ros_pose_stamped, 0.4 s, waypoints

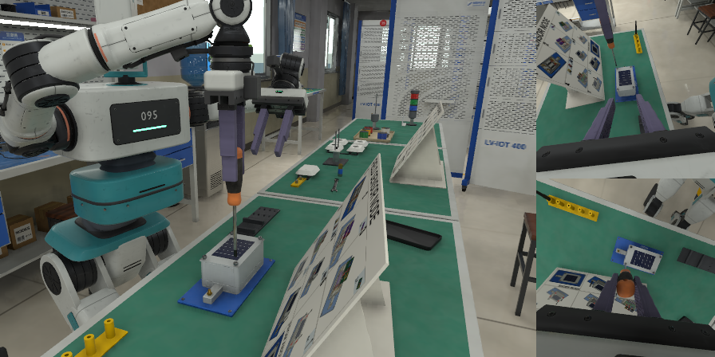R 531 -123 245, 0 0 -100, -42 91 0, 33. L 430 108 229, 20 -68 -71, -96 -29 0, 46. Base. Camera 959 -608 427, -57 77 -29, 81 59 1
right_pose: {position: {x: 0.5313, y: -0.1233, z: 0.2454}, orientation: {x: -0.212, y: 0.977, z: 0.000, w: 0.002}}
right_gripper: {position: 0.0326}
left_pose: {position: {x: 0.4302, y: 0.1077, z: 0.2285}, orientation: {x: 0.741, y: -0.553, z: 0.307, w: 0.227}}
left_gripper: {position: 0.0463}
base: {forward: 0.0000, left: 0.0000, turn_left: 0.000}

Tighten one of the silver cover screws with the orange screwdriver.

right_pose: {position: {x: 0.5312, y: -0.1227, z: 0.2347}, orientation: {x: -0.212, y: 0.977, z: 0.000, w: 0.002}}
right_gripper: {position: 0.0004}
left_pose: {position: {x: 0.4303, y: 0.1075, z: 0.2284}, orientation: {x: 0.741, y: -0.553, z: 0.307, w: 0.227}}
